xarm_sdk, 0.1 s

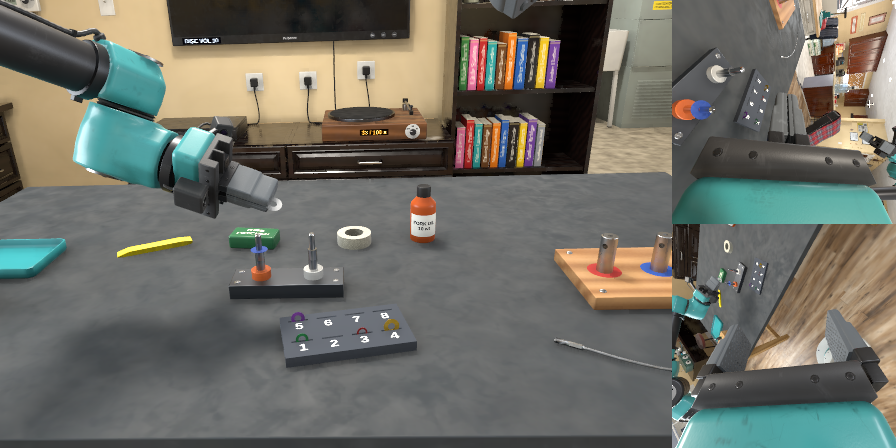R 446 -276 1145, 65 19 -74, -30 -83 -48, 94. L 810 96 948, 27 -91 -31, -38 -40 83, 0. Camera 295 -247 1155, 83 40 -38, 42 -91 -3
right.set_servo_cartesian([445.7, -276.4, 1144.6, -147.1, -28.9, -37.0])
right.set_gripper_position(850)
left.set_servo_cartesian([810.1, 95.8, 948.4, 110.6, -26.9, 6.8])
left.set_gripper_position(0)

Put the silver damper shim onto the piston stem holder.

right.set_servo_cartesian([445.7, -276.4, 1144.6, -147.2, -28.9, -37.0])
left.set_servo_cartesian([820.3, 114.2, 939.4, 103.7, -20.3, 12.0])
